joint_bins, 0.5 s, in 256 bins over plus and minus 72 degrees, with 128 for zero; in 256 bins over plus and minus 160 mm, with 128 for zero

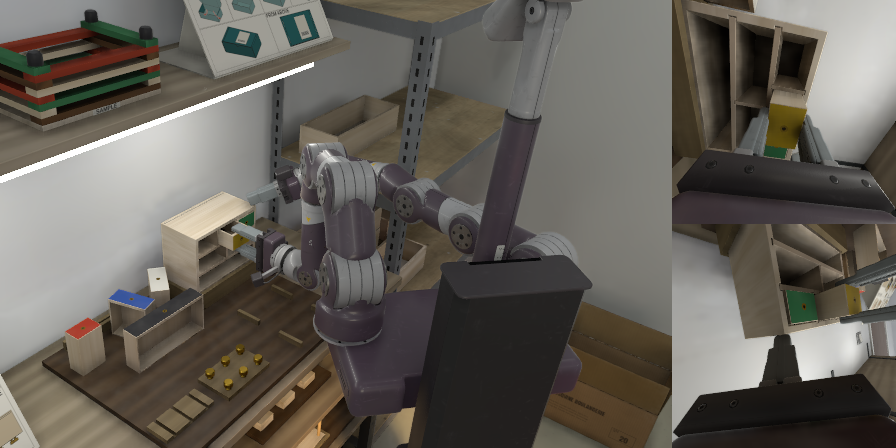R joints -29 91 -11 23 -108 -58 88, 581 306 235, 1 93 -38, -100 1 0, 0. L joints 2 30 60 95 41 -93 -87, 477 350 187, 74 68 -1, 1 0 100, 40. Torso joints 754. Base. Camera -866 490 1042, 83 -23 -51, -22 -97 8

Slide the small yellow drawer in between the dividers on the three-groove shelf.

128 128 128 128 128 128 128 1 131 130 126 125 125 131 126 139 128 128 128 128
